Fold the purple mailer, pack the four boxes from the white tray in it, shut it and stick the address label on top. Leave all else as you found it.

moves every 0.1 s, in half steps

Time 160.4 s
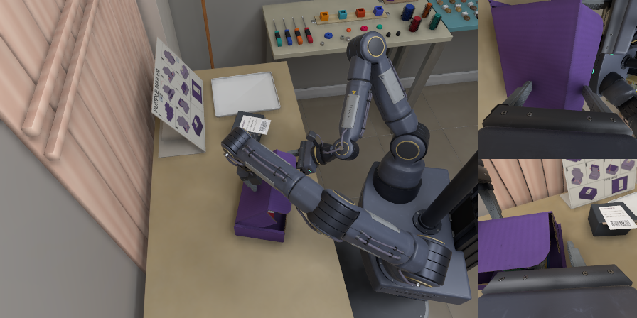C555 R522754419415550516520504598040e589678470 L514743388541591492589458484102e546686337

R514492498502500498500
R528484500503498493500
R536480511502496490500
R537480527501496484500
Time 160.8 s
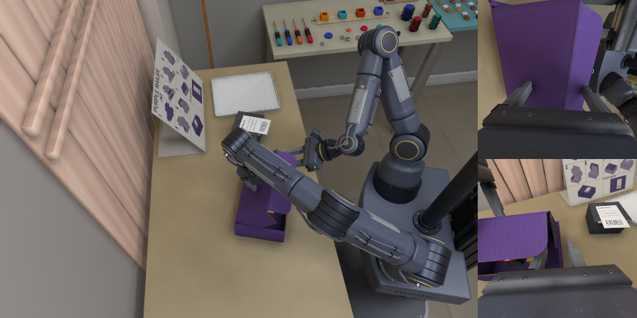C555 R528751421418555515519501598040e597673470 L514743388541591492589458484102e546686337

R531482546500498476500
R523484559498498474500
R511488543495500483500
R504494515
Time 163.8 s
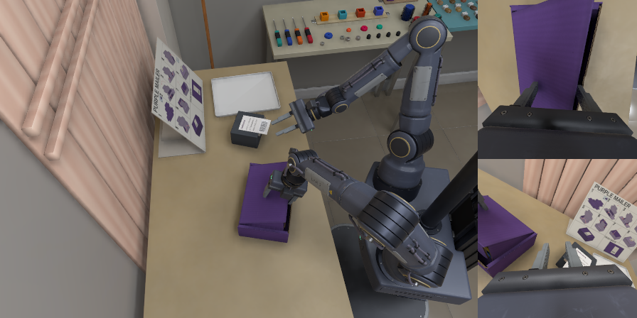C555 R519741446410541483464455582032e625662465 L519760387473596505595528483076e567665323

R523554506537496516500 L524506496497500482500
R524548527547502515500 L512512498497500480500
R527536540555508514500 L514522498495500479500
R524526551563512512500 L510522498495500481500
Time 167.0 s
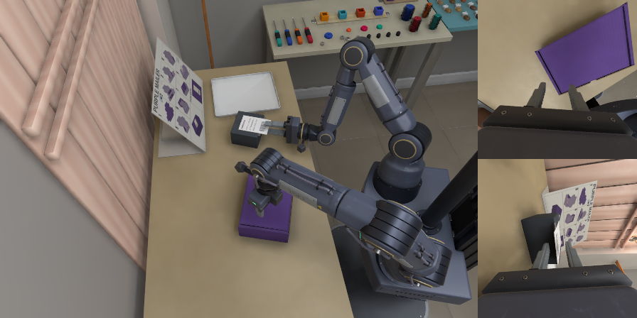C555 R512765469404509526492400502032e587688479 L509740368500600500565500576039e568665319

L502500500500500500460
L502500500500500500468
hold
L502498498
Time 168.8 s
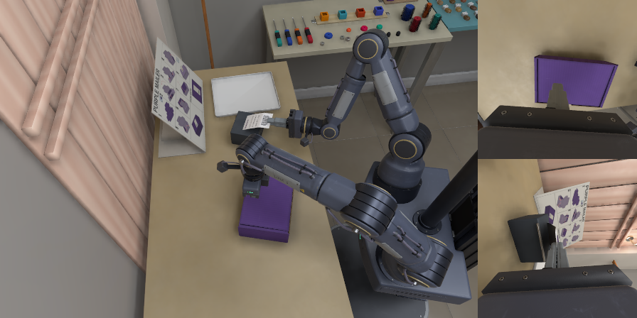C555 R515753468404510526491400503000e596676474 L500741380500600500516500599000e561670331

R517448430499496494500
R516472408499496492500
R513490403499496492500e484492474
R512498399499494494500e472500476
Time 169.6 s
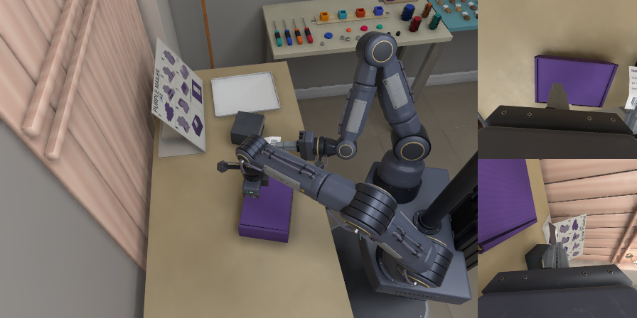C555 R520746429404520519481402504000e591669458 L500741380500600500516500599000e561670331

R511500403497494492500e460506452
R507502402499496492500e457506448
R501508403498496488500e459510446
R494514400498498484500e456512442
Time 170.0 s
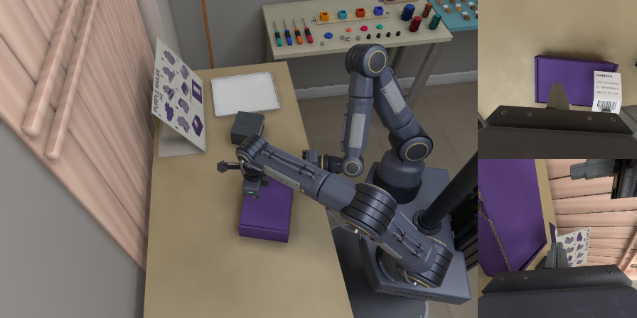C555 R521747408405527516474404504000e582671447 L500741380500600500516500599000e561670331

R492516408498500484500e459514446
R495512440498500490500
hold
hold
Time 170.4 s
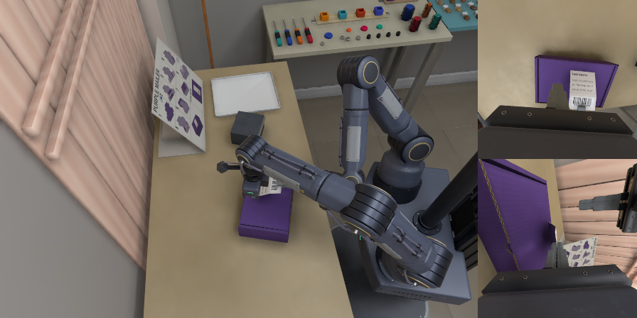C555 R520750395407534516466406505000e576673439 L500741380500600500516500599000e561670331

hold
hold
hold
R508524499 L508514535
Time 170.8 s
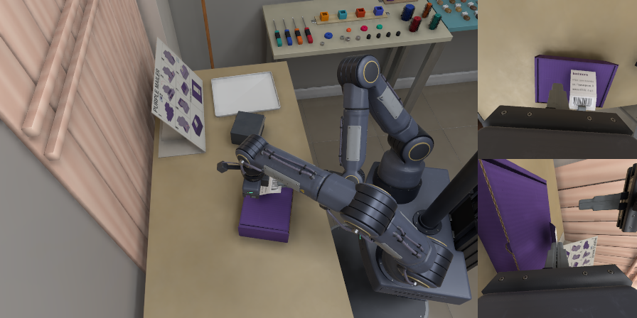C555 R520750395407534516466406506000e576673439 L500741380500600500516500599000e561670331

R516548498 L515530572
R516550498 L520538590500502500500
R510534498 L519538580
R506518499 L514550552
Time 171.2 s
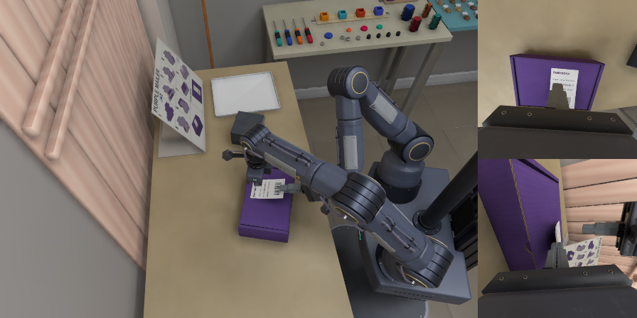C555 R522759395407534516467406506000e569679434 L503748396500600500517500599000e558674342

L505562519
L500564500
L501558496
L502544498
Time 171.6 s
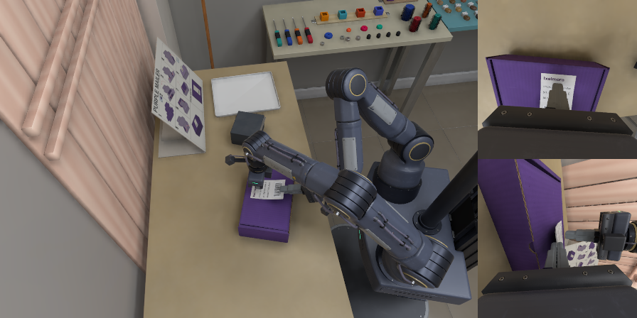C555 R522760395407534516467406506000e568679434 L504762399500600500517500599000e555678345

L502530498
L502514498
L502508498
hold
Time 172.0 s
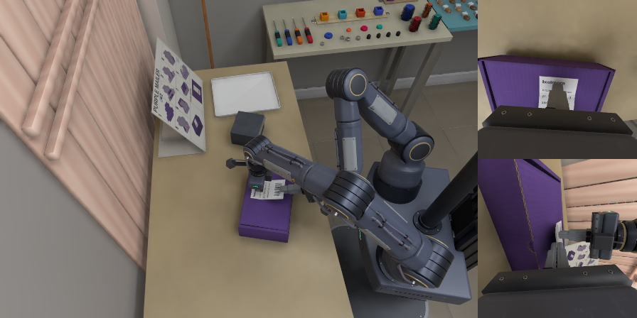C555 R522760395407534516467406506000e568679434 L504765399500600500517500599000e554678345

hold
R502498500500500500516
R502496500
R502494500
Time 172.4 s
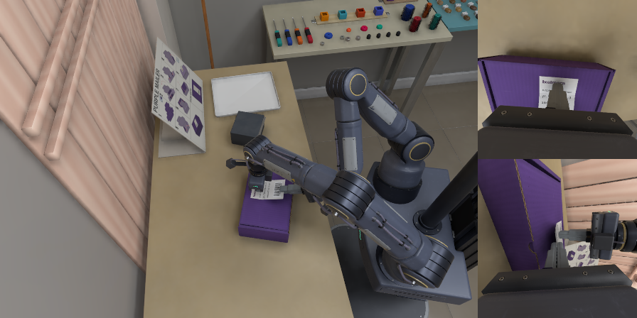C555 R522760395407534516467406506000e569679434 L504765399500600500517500599000e554679345

R502494500
R504494499
R506494499
R518496497
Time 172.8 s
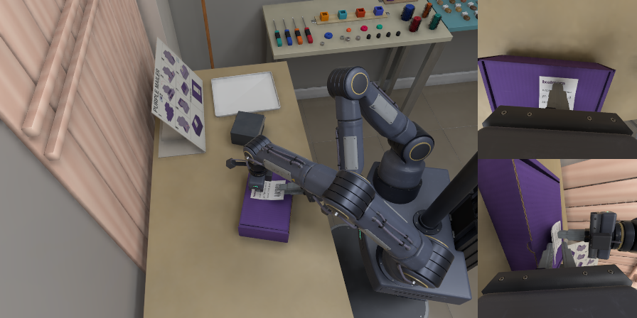C555 R523759395407534516467406506016e569678434 L504765399499600500517500599000e554679345

R532496497e499500494 L502504498
R536492513 L508490497
R532484534 L517476495
R525476555 L541476493
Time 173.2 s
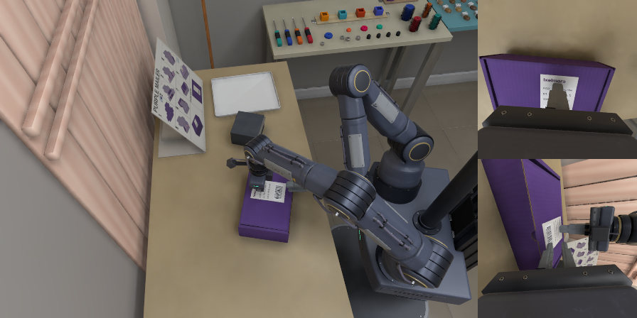C555 R529757398407534515466406506016e572676436 L505763398500600500517500599000e555677344

R515474571500502500500 L559490491
R500480577e560472572 L543508493
R488486577500502500500e556482570 L518516497
R473496573500504500500e544492558 L502520498e490510500
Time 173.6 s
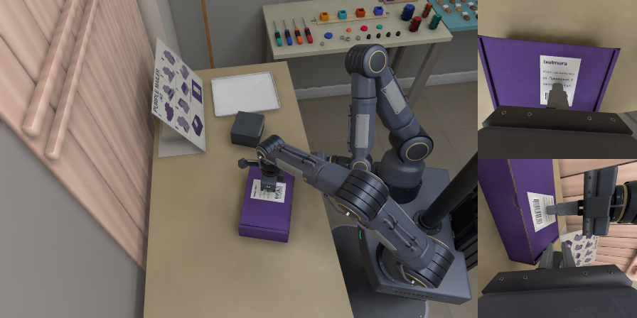C555 R529753414407534516466406506016e584670450 L513764397500600500517500599000e559673342

R464502570500506500500 L500518498e488510500
R460506567500506500500 L502510500
R456506570500506500500 L502508500
R458508567500506500500
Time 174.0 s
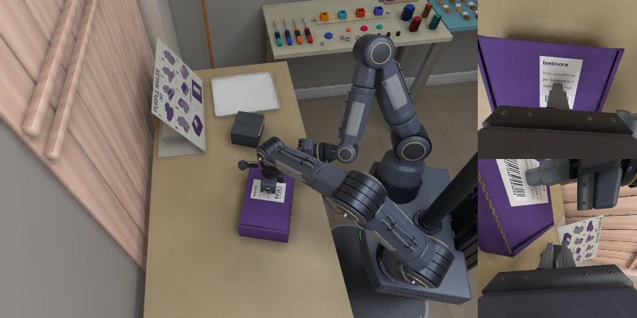C555 R521754429408534520467406508016e590670458 L513765397499600500517500599000e558674342

R458508567500506500500 L502506500
R455514564500506498500 L508490499
R451520560499504496500 L518474497
R451530550499502494500e484526525 L541474493
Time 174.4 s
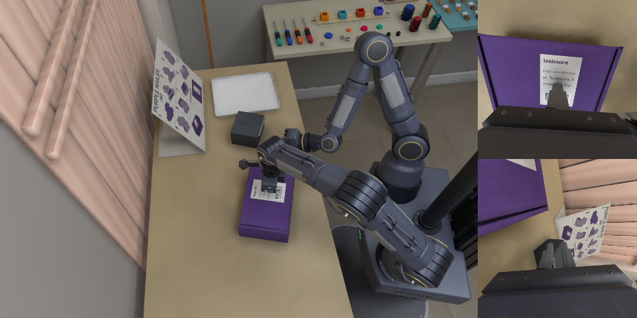C555 R511758443410536524465407509016e591672463 L514763397500600500517500599000e559673341

R450538542499502492500e473532522 L559490489
R448546532496502490500e466536517 L543508491
R445550527496500488500 L517518495
R447552524498500488500 L502522498
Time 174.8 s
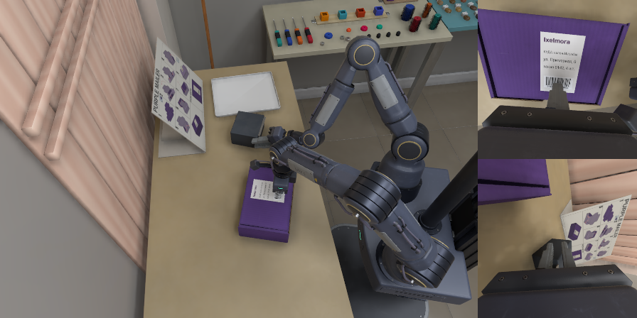C555 R499767451413542524459409511016e585679467 L522764396500600500517500599000e563669339

R453548524498500490500 L502520498
R472530513
R490510504 L502508500
hold
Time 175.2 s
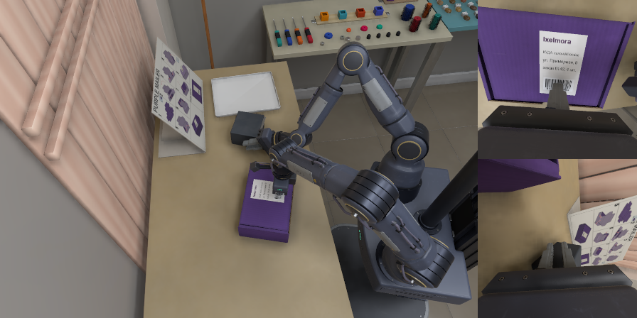C555 R492774454415546523455411512016e580684468 L522765395499600500517500599000e563670339

L504504497
L506480497
L508458497
L506458499
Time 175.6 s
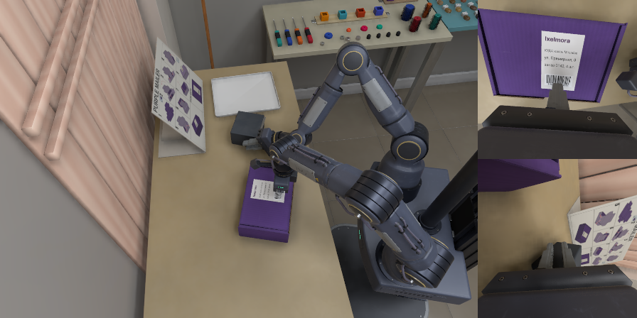C555 R492774454415547523455411512016e580684468 L523760395500600500517500599000e564668338

hold
hold
hold
hold
R506498509 L507468481500500500540
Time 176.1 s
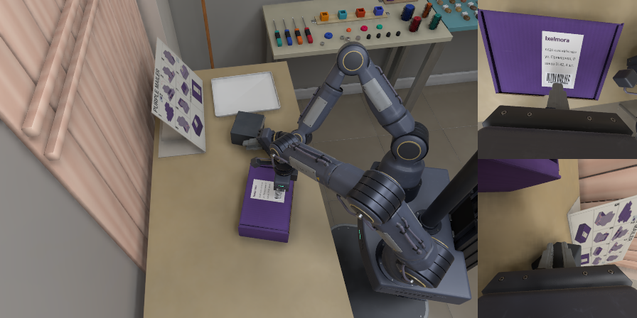C555 R492774454415546523455411512016e580684468 L523759395500600500517500599000e565668337

R509498519500496498500 L512440462500500500540
R513496520500488500500 L519440440500500500540
R515498520500478500500 L522454422500500500540
R518500524500474500500 L525464413500500500540
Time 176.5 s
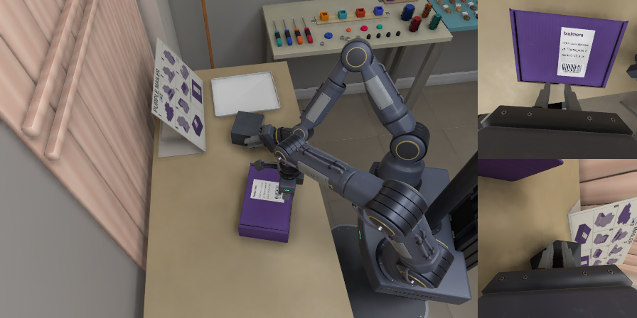C555 R494774456413547515454412508016e584684472 L526748383500600500517500599035e573662326

R519500533500474500500 L525466413500500500540
R520500537500476500500e554518558 L527466415500500500540
R516500538502476502500e554524558 L526466417498500500537
R514500538502476502500e556530558 L525466415
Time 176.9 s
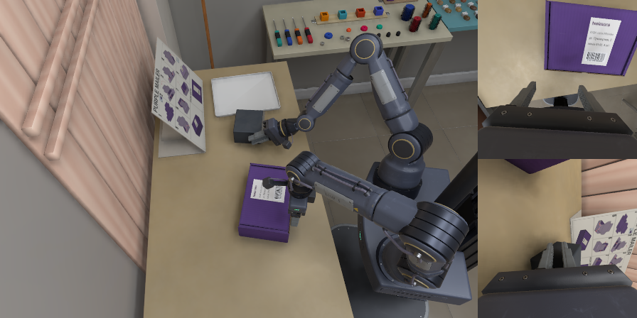C555 R498774460412547498453412500016e595686483 L532741365499600501517500599092e585658312

R512500539502478500500 L522468424
R509500531500486500500 L517478451
L508492485
hold
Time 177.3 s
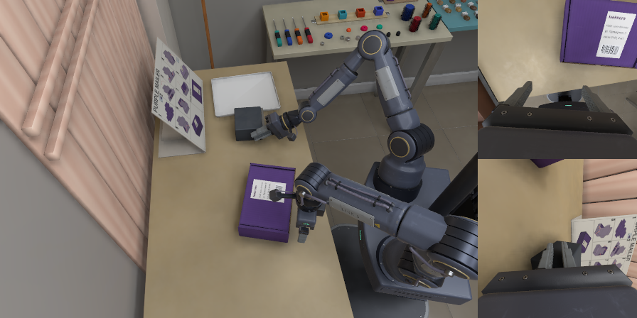C555 R500774464413547489453412495016e602690490 L535737354499600500517500598100e593657306

hold
hold
hold
R517484495501502504534
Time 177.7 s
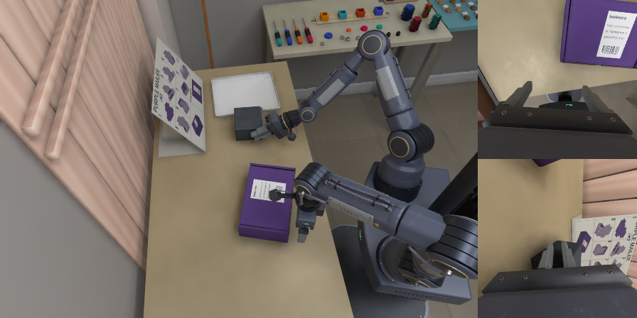C555 R500774465412547489453412495016e602690490 L535737354500600500517500599100e593657306

R540468482501506508500
R558450471500510512500
R564438472498514514500
R561430474498518514500
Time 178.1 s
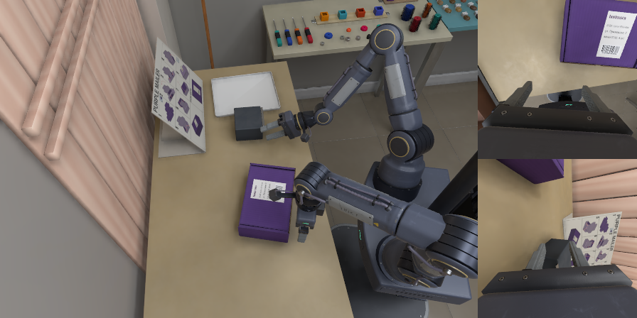C555 R510765460409540496460409498047e608680484 L535737355499600500517500599100e593657306

R555424475501522516500
R547420474501524518500
R541424479501524516500
R526452488502516510500
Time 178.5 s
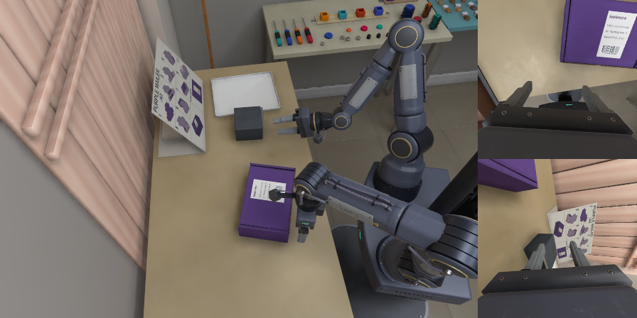C555 R522747455405528513472404504050e616668472 L535737354500600500517500599100e593657306

R509484494501506504500
hold
R500498500
hold
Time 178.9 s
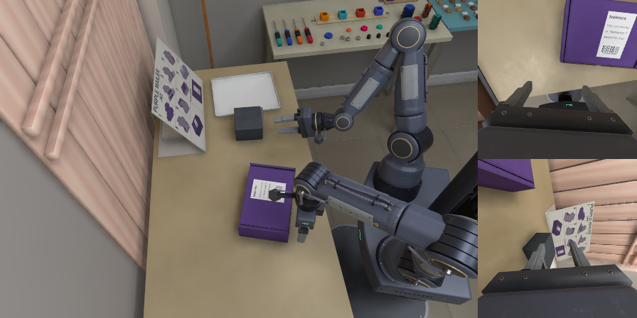C555 R522747455405528514473404504050e616667471 L535737354499600500517500599100e593657306

hold
hold
hold
hold
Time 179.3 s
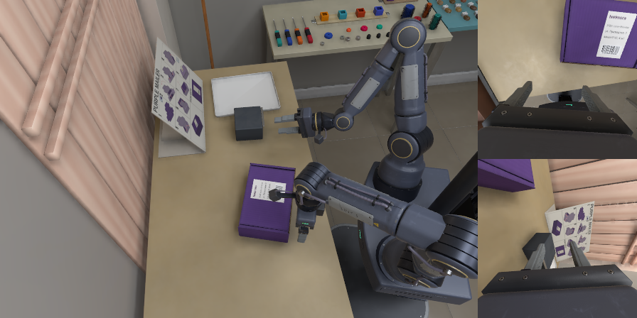C555 R522747455405528514473404504050e616667471 L535737354499600500517500599100e593657306

hold
hold
hold
hold
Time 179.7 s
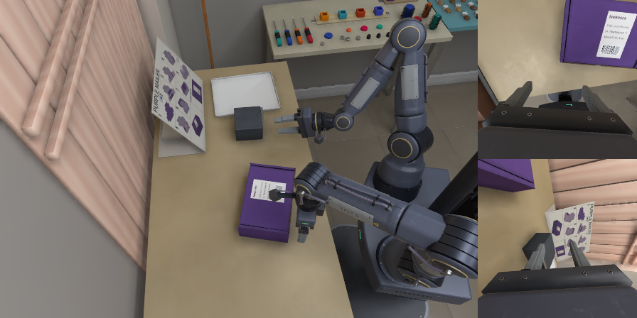C555 R522747455405528514473404504050e616667471 L535737354499600500517500599100e593657306

done
